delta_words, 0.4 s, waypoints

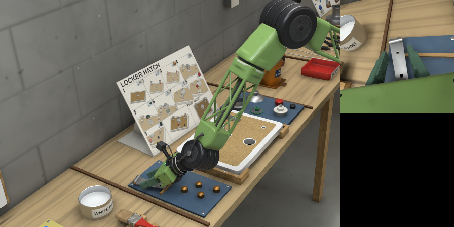R -144 953 1269, -75 58 31, 37 -1 93, 48. Base. Camera 979, -3 48 87, 100 7 0

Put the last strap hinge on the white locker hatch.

R down 2 tipaway 0 close 48 B500500500
